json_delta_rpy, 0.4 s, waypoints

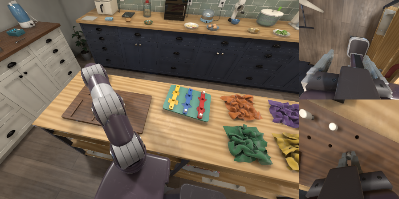R 417 -592 53, 8 -12 -99, -83 -55 0, 16. L 317 231 186, 0 0 -100, 0 -100 0, 94. Base. Head -78 51. Camera -43 -76 752, 13 -61 -78, -98 -21 0

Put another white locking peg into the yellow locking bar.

{"right": {"position": {"x": -1.4, "y": 0.4, "z": 26.2}, "rotation": {"roll": -0.2, "pitch": 0.3, "yaw": 0.0}, "grip": 0.10}, "left": {"position": {"x": -0.6, "y": 0.1, "z": 0.2}, "rotation": {"roll": -0.1, "pitch": -0.1, "yaw": 0.0}}, "base": {"forward": 0.3, "left": 0.0, "turn_left": 0.0}}
